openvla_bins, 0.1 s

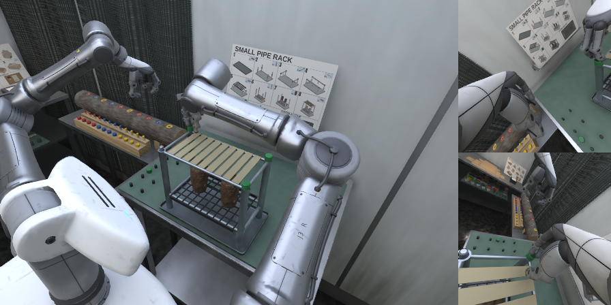R -119 -90 847, -6 77 63, -46 -58 67, 29, tips 15 27 135, 25 72 135, 7 73 135, -11 44 71. L -301 -208 934, -4 80 60, -74 38 -55, 21, tips 15 -25 123, 17 -77 125, 7 -47 81, -11 -43 71. Base. Camera 745, 4 -80 -60

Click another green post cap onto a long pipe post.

128 128 128 128 128 128 87 128 128 128 128 128 128 128 128 128 128 128 128 128 128 128 128 128 128 140 126 139 130 129 118 129 127 113 145 128 128 128 128 128 128
